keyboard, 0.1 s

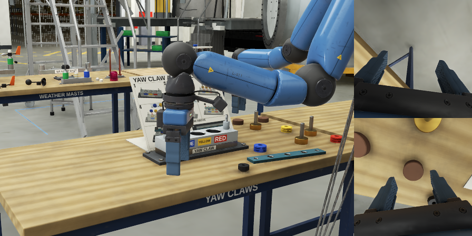R 272 396 1914, 0 100 0, -51 0 -86, 65. L 6 315 942, 0 100 0, -21 0 -98, 94. Base. Camera 463, 0 22 97, 100 -1 0

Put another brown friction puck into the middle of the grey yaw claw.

R> f8
